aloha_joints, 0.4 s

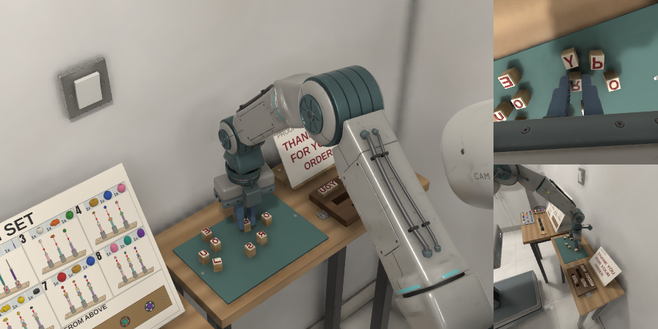R joints 15 53 5 83 -5 45 6, 645 -121 27, 0 1 -100, -25 -97 -1, 14. Torso joints 526. Base. Camera -171 533 1056, 59 -48 -64, -65 -76 -3
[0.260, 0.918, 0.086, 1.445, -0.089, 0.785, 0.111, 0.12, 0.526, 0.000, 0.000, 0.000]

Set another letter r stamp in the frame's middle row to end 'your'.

[0.237, 0.850, 0.019, 1.454, -0.018, 0.840, 0.315, 0.00, 0.526, 0.000, 0.000, 0.000]
